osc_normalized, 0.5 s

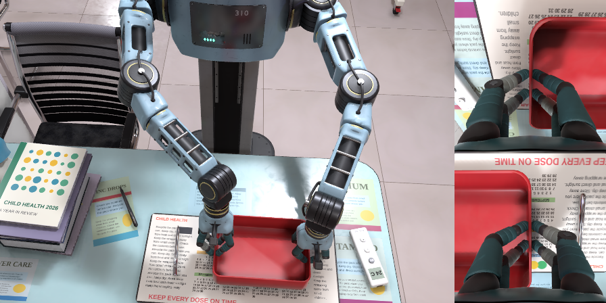R 614 -2 46, 26 -1 -97, -1 -100 1, 1, tips 19 -8 130, 19 8 131, -19 8 131, -19 -9 132. L 618 235 46, 1 0 -100, -1 -100 0, 0, tips 19 8 131, 19 -8 131, -19 -8 131, -19 9 131. Camera 1084 36 1111, -59 -2 -81, -5 100 2

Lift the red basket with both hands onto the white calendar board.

[0.000, 0.000, 0.000, 0.000, 0.000, 0.000, 0.58, 0.000, -0.074, 0.009, 0.000, 0.070, 0.002, 0.000, 0.070, 0.002, 0.000, -0.074, -0.001, 0.002, 0.001, 0.000, -0.004, 0.002, 0.005, 0.58, 0.000, 0.080, -0.003, 0.000, -0.069, -0.001, 0.000, -0.069, -0.001, 0.000, 0.070, -0.002]
